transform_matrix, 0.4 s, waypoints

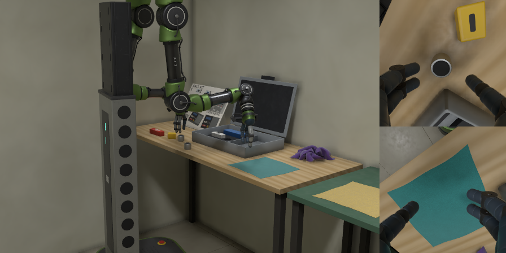R 430 -313 133, 0 1 -100, 26 97 1, 66, tips 0 -42 145, 12 41 147, -12 41 147. L 345 297 73, 0 0 -100, 73 69 0, 63, tips 0 41 145, 12 -39 146, -12 -39 146. Base. Camera -717 -2191 712, 40 89 -23, 91 -41 0
right matrix: -0.966 0.259 0.005 0.430 0.259 0.966 0.007 -0.313 -0.003 0.008 -1.000 0.133; gripper: 0.066; thumb: 0.000 -0.042 0.145; index: 0.012 0.041 0.147; middle: -0.012 0.041 0.147
left matrix: -0.688 0.725 0.001 0.345 0.725 0.688 0.000 0.297 -0.001 0.000 -1.000 0.073; gripper: 0.063; thumb: 0.000 0.041 0.145; index: 0.012 -0.039 0.146; middle: -0.012 -0.039 0.146
base: 0.000 0.000 0.000

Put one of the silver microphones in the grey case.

right matrix: -0.966 0.259 0.006 0.429 0.259 0.966 0.006 -0.313 -0.004 0.008 -1.000 0.133; thumb: 0.000 -0.043 0.145
left matrix: -0.690 0.724 0.002 0.344 0.724 0.690 0.000 0.298 -0.001 0.001 -1.000 0.062; gripper: 0.053; thumb: 0.000 0.033 0.145; index: 0.012 -0.031 0.146; middle: -0.012 -0.031 0.146
